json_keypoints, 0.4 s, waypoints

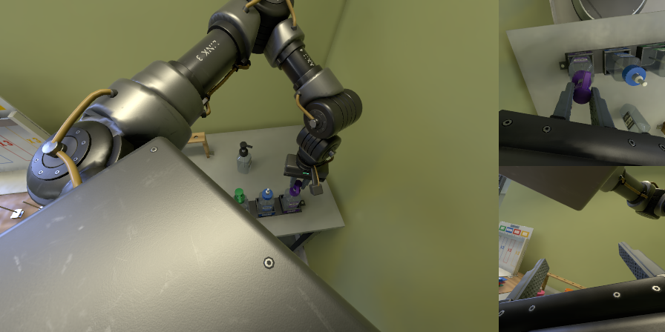R 154 172 263, 14 85 50, 78 -41 47, 110. L 414 128 177, 0 1 -100, -52 85 0, 25. Base. Head 43 56. Camera 101 48 708, 41 38 -83, 68 -73 0
{"right": {"points": [136.7, 70.1, 202.4, 103.0, 198.9, 232.4, 204.7, 145.7, 293.5]}, "left": {"points": [414.2, 126.9, 296.7, 402.8, 146.7, 176.8, 426.1, 108.6, 176.6]}, "base": [0.0, 0.0, 0.000], "head": [0.749, 0.984]}

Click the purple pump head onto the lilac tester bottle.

{"right": {"points": [137.2, 70.3, 202.5, 103.5, 199.1, 232.4, 205.2, 145.9, 293.4]}, "left": {"points": [414.7, 127.5, 283.0, 403.8, 141.4, 163.1, 425.3, 114.0, 163.0]}, "base": [0.2, 0.0, 0.000], "head": [0.748, 0.984]}
